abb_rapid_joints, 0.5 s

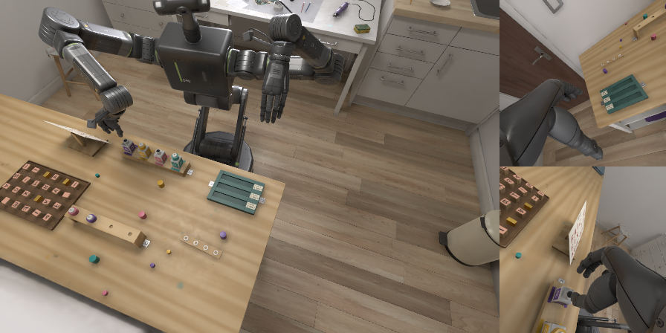R joints 141 25 -128 104 116 -104 166, 433 -217 157, 0 0 -100, -27 -96 0, 35, tips 15 22 124, 24 72 126, 6 72 125, -10 41 66, -21 39 60. L joints 154 79 -90 118 101 -104 40, 348 349 336, 0 0 -100, -100 0 0, 96, tips 15 12 123, 21 -106 124, 4 -106 125, -13 -107 122, -28 -104 102. Torso joints 190. Base. Camera 954 403 901, -54 -9 -84, -21 98 2
T_ROB_R: MoveAbsJ [140.7,25.1,-127.9,104.2,115.6,-103.8,165.7], vmax, fine, tool0;
T_ROB_R: g_MoveTo 35.3;
T_ROB_R: Set_thumb [14.8,21.6,124.4];
T_ROB_R: Set_index [24.1,72.2,125.6];
T_ROB_R: Set_middle [6.5,71.6,125.4];
T_ROB_R: Set_ring [-9.7,40.6,66.4];
T_ROB_R: Set_little [-21.4,38.9,59.6];
T_ROB_L: MoveAbsJ [153.9,79.1,-90.3,118.1,101.4,-103.6,40.4], vmax, fine, tool0;
T_ROB_L: g_MoveTo 96.0;
T_ROB_L: Set_thumb [15.1,12.0,123.1];
T_ROB_L: Set_index [21.1,-105.7,124.2];
T_ROB_L: Set_middle [4.0,-106.2,125.3];
T_ROB_L: Set_ring [-12.5,-106.9,121.5];
T_ROB_L: Set_little [-28.1,-104.4,102.2];
Set_torso [189.9];
Set_base [0.0,0.0,0.0];

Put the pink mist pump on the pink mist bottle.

T_ROB_R: MoveAbsJ [140.7,24.9,-127.8,104.2,115.6,-103.8,165.7], vmax, fine, tool0;
T_ROB_R: g_MoveTo 35.6;
T_ROB_R: Set_thumb [14.2,21.5,124.6];
T_ROB_R: Set_index [24.1,72.7,125.9];
T_ROB_R: Set_middle [6.7,71.6,125.4];
T_ROB_R: Set_ring [-9.7,40.6,66.5];
T_ROB_R: Set_little [-21.2,38.8,59.6];
T_ROB_L: MoveAbsJ [153.8,79.3,-90.3,118.1,101.4,-103.6,40.2], vmax, fine, tool0;
Set_base [-4.5,-39.4,1.9];
